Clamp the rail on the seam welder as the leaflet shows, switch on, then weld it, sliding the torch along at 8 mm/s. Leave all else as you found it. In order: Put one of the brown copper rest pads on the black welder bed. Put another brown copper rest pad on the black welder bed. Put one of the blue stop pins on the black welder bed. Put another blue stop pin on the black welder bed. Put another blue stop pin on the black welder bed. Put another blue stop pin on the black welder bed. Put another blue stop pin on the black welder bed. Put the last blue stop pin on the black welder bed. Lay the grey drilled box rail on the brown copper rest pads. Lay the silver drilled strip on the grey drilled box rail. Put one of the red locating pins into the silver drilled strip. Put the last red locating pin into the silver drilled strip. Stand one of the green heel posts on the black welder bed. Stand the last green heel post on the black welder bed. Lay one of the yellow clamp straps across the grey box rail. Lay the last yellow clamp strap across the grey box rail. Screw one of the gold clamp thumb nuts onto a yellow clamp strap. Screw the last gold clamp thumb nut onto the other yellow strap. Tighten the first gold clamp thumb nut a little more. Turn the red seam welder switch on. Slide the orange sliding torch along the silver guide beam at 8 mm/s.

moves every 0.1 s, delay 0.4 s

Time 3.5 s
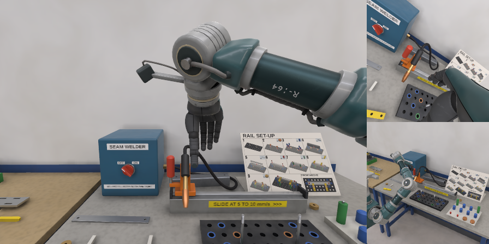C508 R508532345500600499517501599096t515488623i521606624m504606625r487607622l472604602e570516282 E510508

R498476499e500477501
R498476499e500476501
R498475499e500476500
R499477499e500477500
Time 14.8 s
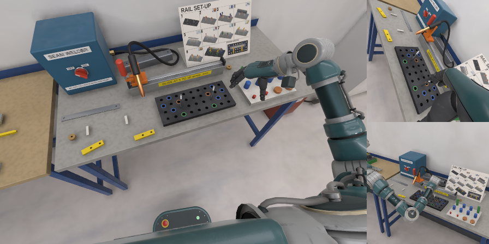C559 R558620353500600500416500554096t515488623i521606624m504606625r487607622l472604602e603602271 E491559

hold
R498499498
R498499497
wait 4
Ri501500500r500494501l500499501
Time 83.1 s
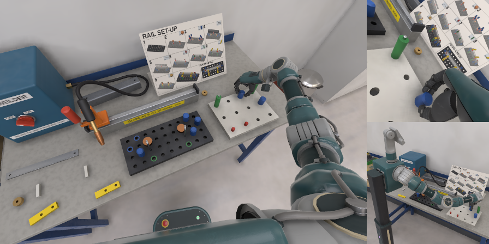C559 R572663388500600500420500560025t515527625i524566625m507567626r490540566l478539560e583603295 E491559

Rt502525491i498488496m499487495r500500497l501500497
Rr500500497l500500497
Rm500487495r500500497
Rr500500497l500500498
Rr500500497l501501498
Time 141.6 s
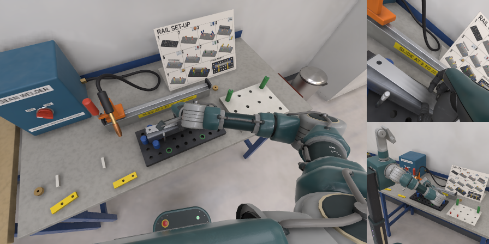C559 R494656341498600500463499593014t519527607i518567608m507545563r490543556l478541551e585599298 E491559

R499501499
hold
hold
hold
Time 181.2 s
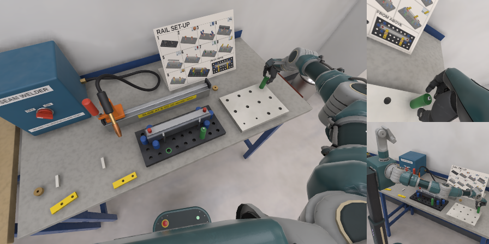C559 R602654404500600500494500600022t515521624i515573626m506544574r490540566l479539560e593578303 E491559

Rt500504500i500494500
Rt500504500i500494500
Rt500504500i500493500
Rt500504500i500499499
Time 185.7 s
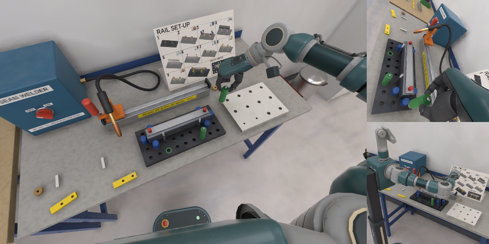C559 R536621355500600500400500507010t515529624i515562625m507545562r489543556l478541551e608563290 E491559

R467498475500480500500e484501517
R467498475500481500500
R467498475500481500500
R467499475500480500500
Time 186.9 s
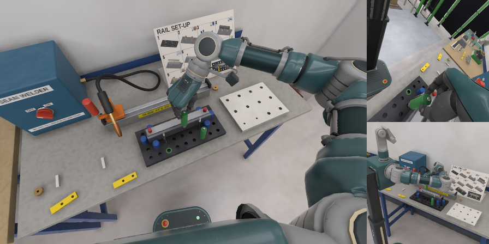C559 R499621327500600500428500431010t515529624i515562625m507545562r489543556l478541551e586569311 E491559

R486540489500492500500e481520502
R495546495e489522498
R498544497e493521496
R500536498e495517496
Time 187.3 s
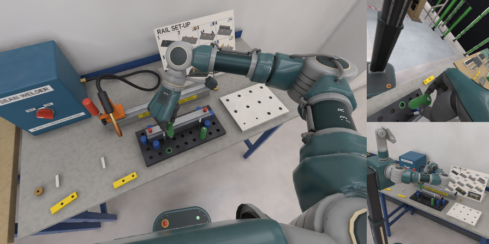C559 R487624318500600500448500414010t515529624i515562625m507545562r489543556l478541551e573572317 E491559

R499525498
R499513499
R499504499
hold
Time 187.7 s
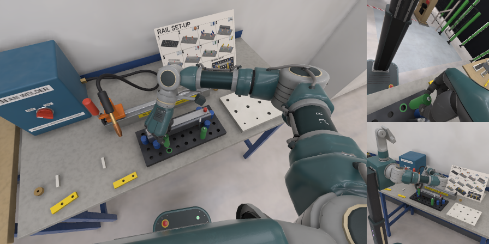C559 R483641315500600500455500411010t515529624i515562625m507545562r489543556l478541551e568579317 E491559

R500499499500499500500
hold
hold
hold
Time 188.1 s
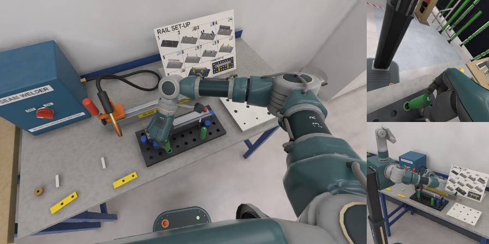C559 R483649315500600500455500411010t515529624i515562625m507545562r489543556l478541551e567583316 E491559

hold
hold
R499499500
hold
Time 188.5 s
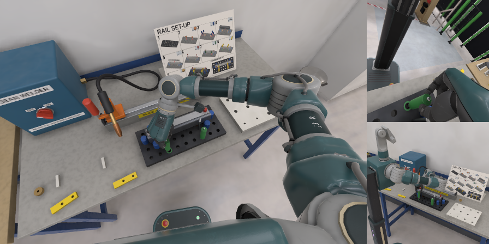C559 R483649315500600500455500411010t515529624i515562625m507545562r489543556l478541551e567583316 E491559

hold
R499499499
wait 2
R500500498
R502501498
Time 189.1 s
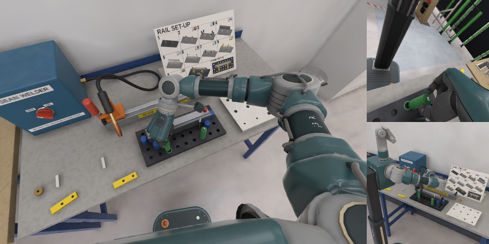C559 R483649315500600500455500411010t515529624i515562625m507545562r489543556l478541551e567583316 E491559

R503502498
R503503499
R501504499
R500505499
R499504498
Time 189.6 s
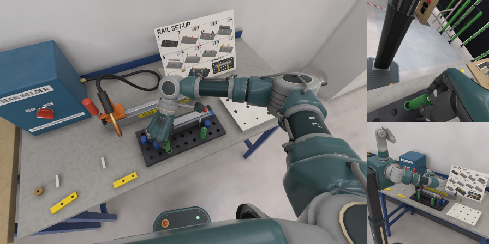C559 R484649315500600500455500410010t515529624i515562625m507545562r489543556l478541551e567583316 E491559

R499504498
R499504498
R499504498
R499504498
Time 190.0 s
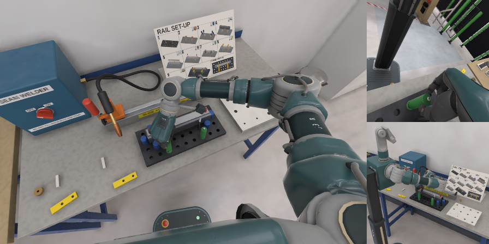C559 R484651315500600500455500411010t515529624i515562625m507545562r489543556l478541551e567584316 E491559

R499504498
R499505499
R499505499
hold
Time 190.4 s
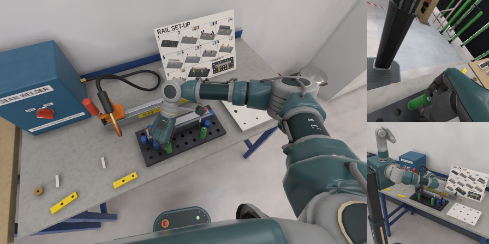C559 R484653315500600500455500411010t515529624i515562625m507545562r489543556l478541551e567585315 E491559

R500501498
hold
hold
R499501499t501511497i502489497
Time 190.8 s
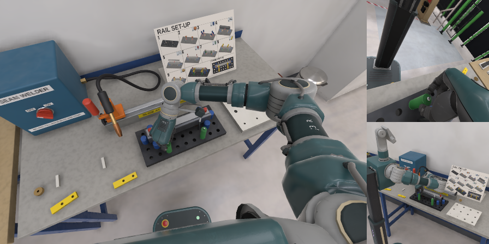C559 R484655315500600500455500411009t515529624i515562625m507545562r489543556l478541551e567586315 E491559

Rt501500500i500499500
R499500499t500499500i500501500
R500499499t500499500i500501500
R500497499t500498500i500502500
R499494499t500498500i500502500
R499492498t500492500i500509499m500499504r500500503l500499502
R499491498m500499506r500499504l501498505
Rm500500506r500498507l500499504
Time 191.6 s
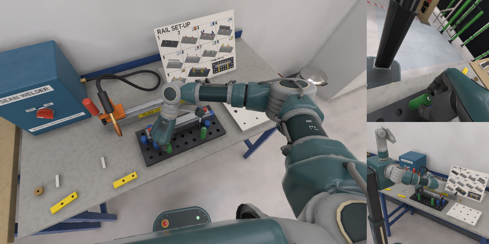C559 R484655315500600500455500411013t515527624i515564626m507545562r489543556l478541551e567586315 E491559

Ri500502500m500500506
Rm500500505r500501503l500500502
Rm500499504r500500502
R499499499r500500502l501500502
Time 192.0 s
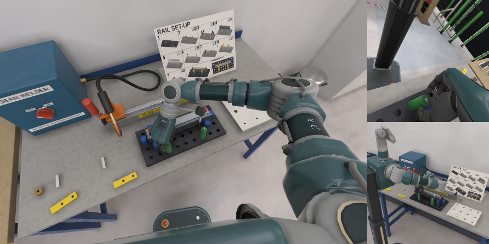C559 R484653315500600500455500411022t515521624i515572625m507544566r490542559l478540553e567585315 E491559

Rt500499501i500502501
Rt499493502i499510502
Rt500482501i500520501
Rt500475499i500525498m500500501l500500501
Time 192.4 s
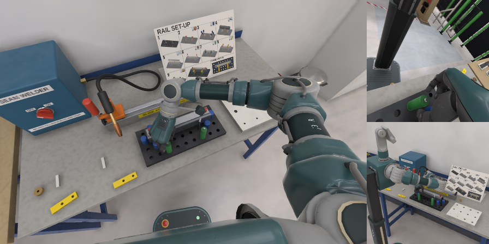C559 R484652315500600500455500411025t515519624i515574625m507544573r490541564l478540557e567585315 E491559

Rt501477497i501520497r500499501
Rt500486497
Ri500504499l501499501
hold
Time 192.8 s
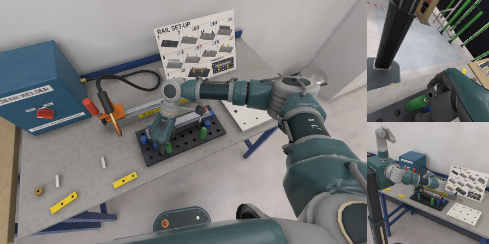C559 R484652315500600500455500411045t515506626i515590627m507543574r490541565l478540558e567585315 E491559

hold
R497496497500504500500t500511502i500495502
R493493495500509500500t500516502i500489502
R489494492501515500500t500515497i500489501e507497499
R487497490501518500500t500511492i500489497e507498498
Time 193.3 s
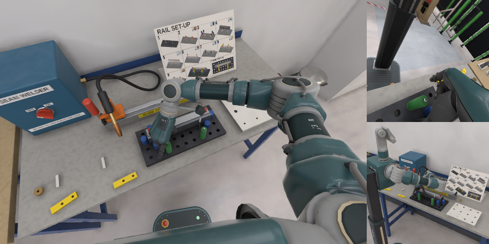C559 R484652315500600500455500411072t515488623i515606624m507543575r490540566l479539560e567585315 E491559

R486499489500520500500t501510486i500489491e507500497
R485500490500521500500t501510486i500488484
R485500490500521500500t501512490i501489486
R485500489500520501500t500505495i501491492
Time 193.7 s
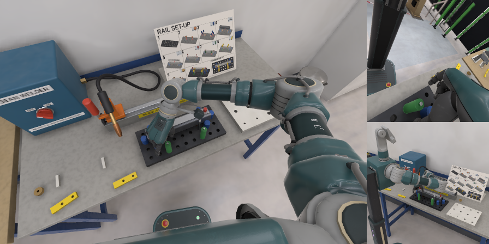C559 R481650313500600500443500418049t515505623i515593625m507543575r490540566l479539560e569584315 E491559

R485500489500520501500t500502498i501497497
R485500489500521500500t500502499i500497499
R485499490500521500500i500497499m500500499r500500499
R485499489500520500500t500501500i500498500m499500500
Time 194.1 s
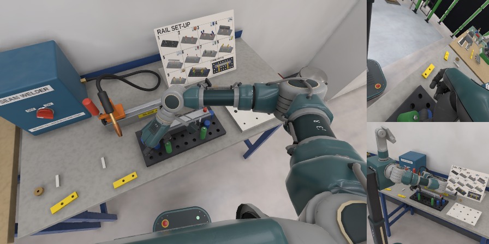C559 R476650309500600500422500437027t516519607i516577609m507543575r490540566l479539560e571585314 E491559

R486500489501520500500t500502500i500497500m500500499
R486500489501521500500t501506499i501493498m500500497r500501498l500500498
R485500489500521501500t500499500i500499500m500501500r500501500l500501500
R485499489500521501500t500498501i499503501m500500501r500500501l500500501
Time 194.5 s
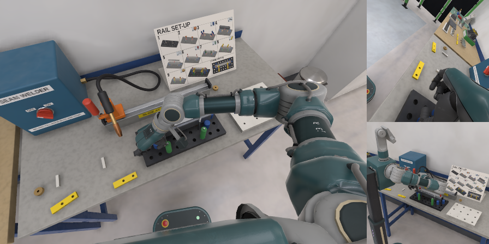C559 R470650306500600500408500461022t516521606i517572607m506543574r490540566l479539560e572586313 E491559

R485500489500521500500m500500502
R485500489501521500500
R485500489501520500500i500501500
R486500490500520500500
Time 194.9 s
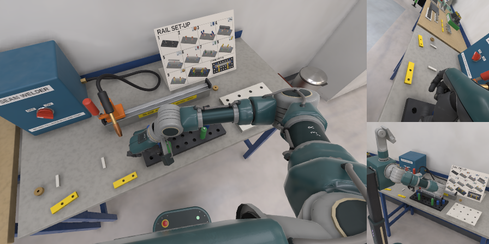C559 R465650302500600500401500489019t516523606i517569607m506544573r490540565l478539559e570591312 E491559

R485500490500521500500e482522490
R485500489500521500500
R485500489501520500500
R485500489501520500500
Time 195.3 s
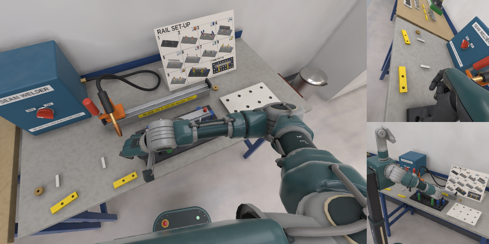C559 R459650298500600500401500517022t516521607i517572608m506544574r490540566l478539560e566600308 E491559

R485500489501520500500
R485501489500521499500
R486502489500521499500
R485503489500520500500e470516485
